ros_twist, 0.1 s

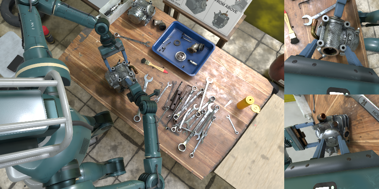R 356 202 89, -20 81 -55, 13 -53 -84, 37. L 331 311 100, 12 -55 -83, -97 -23 1, 82. Base. Camera 290 -184 1098, 11 30 -95, 96 -29 2

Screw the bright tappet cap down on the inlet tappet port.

right_twist: {linear: {x: -0.001, y: 0.004, z: 0.001}, angular: {x: 0.01, y: -0.04, z: 0.02}}
right_gripper: {position: 0.010}
left_twist: {linear: {x: 0.000, y: 0.000, z: 0.000}, angular: {x: 0.00, y: 0.00, z: 0.00}}
left_gripper: {position: 0.070}
cmd_vel: {linear: {x: 0.000, y: 0.000}, angular: {z: 0.00}}
